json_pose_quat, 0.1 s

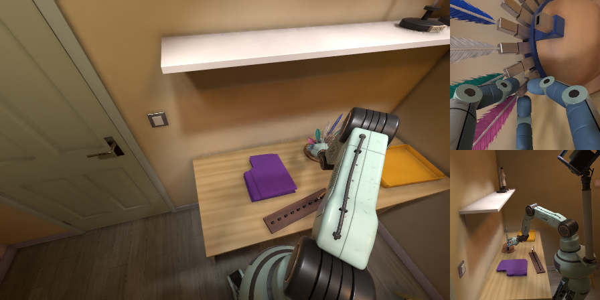R 440 -575 109, 69 -54 -48, -29 40 -87, 13, tips 0 -16 146, 11 5 146, -14 6 146. Base. Camera 42 179 834, 60 -26 -76, -40 -92 0
{"arm": {"position": [0.440, -0.575, 0.109], "rotation": [0.255, -0.321, 0.798, -0.441], "gripper": 0.013, "thumb": [0.000, -0.016, 0.146], "index": [0.011, 0.005, 0.146], "middle": [-0.014, 0.006, 0.146]}, "base": [0.000, 0.000, 0.000]}

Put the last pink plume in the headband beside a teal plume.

{"arm": {"position": [0.423, -0.569, 0.116], "gripper": 0.012, "thumb": [0.000, -0.014, 0.145]}}
